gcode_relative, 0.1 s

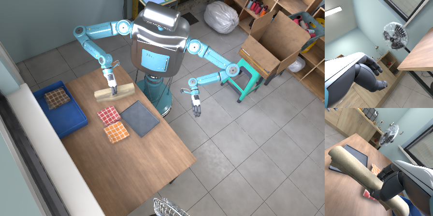R 440 -208 152, 15 9 -99, 84 52 17, 27, tips 15 22 124, 21 64 125, 4 64 126. L 426 379 114, 59 26 -77, -70 -31 -64, 28, tips 15 -25 125, 21 -68 125, 4 -68 125. Base. Camera 1244 135 1505, -50 0 -87, -23 97 13

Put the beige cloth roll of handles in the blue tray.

T1 G91 G1 X4.2 Y-8.5 Z1.9 A0.0 B-0.2 C-2.3 S12.3
T2 G91 G1 X0.0 Y0.0 Z0.0 A0.0 B0.0 C0.0 S28.2
